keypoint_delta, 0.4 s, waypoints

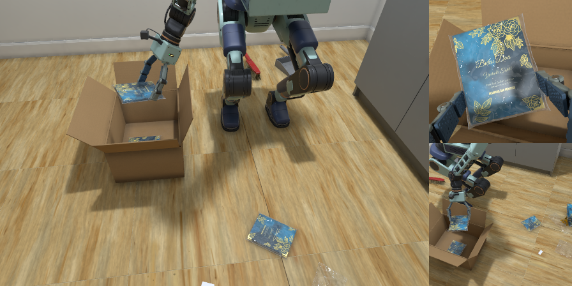R -237 590 870, -48 83 -28, -50 1 87, 110. Camera 951, 0 70 71, 100 0 0

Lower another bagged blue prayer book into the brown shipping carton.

R453595530475516537544515541
